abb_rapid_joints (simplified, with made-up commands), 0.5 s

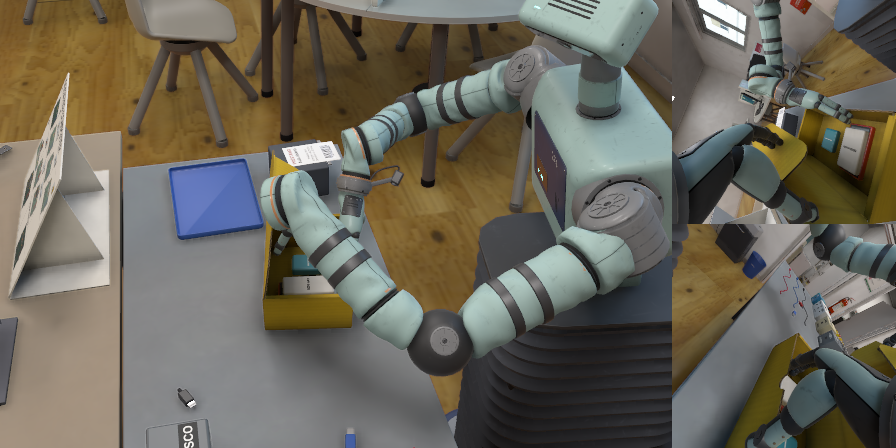R joints 50 42 -41 117 87 -83 10, 443 -52 65, 14 -1 -99, 21 98 2, 81, tips 14 -10 103, 16 89 104, 3 90 105. L joints 69 35 -27 85 121 -98 -35, 553 47 202, 31 -23 -92, 34 93 -12, 81, tips 13 4 104, 18 -89 103, 3 -96 101. Torso joints 222. Base. Camera 536 1090 1025, -5 -79 -61, -100 6 0
T_ROB_R: MoveAbsJ [49.9,42.2,-41.5,116.6,86.6,-82.6,10.3], v10, fine, tool0;
T_ROB_R: g_MoveTo 80.6;
T_ROB_R: Set_thumb [14.2,-10.0,102.7];
T_ROB_R: Set_index [16.1,88.7,103.8];
T_ROB_R: Set_middle [3.2,89.9,104.6];
T_ROB_L: MoveAbsJ [68.6,34.9,-27.4,85.2,121.3,-97.9,-35.0], v10, fine, tool0;
T_ROB_L: g_MoveTo 80.6;
T_ROB_L: Set_thumb [13.3,4.0,103.7];
T_ROB_L: Set_index [17.6,-88.9,102.5];
T_ROB_L: Set_middle [2.5,-96.3,101.3];
Set_torso [222.0];
Set_base [0.0,0.0,0.0];

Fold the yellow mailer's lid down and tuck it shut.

T_ROB_R: MoveAbsJ [50.1,42.4,-41.3,116.8,87.2,-82.6,10.3], v10, fine, tool0;
T_ROB_R: Set_thumb [12.4,-9.4,103.0];
T_ROB_R: Set_index [17.2,88.7,103.8];
T_ROB_R: Set_middle [3.2,90.6,104.8];
T_ROB_L: MoveAbsJ [69.0,35.1,-28.0,85.4,120.6,-98.2,-34.2], v10, fine, tool0;
T_ROB_L: Set_thumb [13.1,15.9,100.1];
T_ROB_L: Set_index [17.5,-94.0,100.8];
T_ROB_L: Set_middle [3.9,-94.1,102.7];
Set_base [0.0,-0.1,0.0];
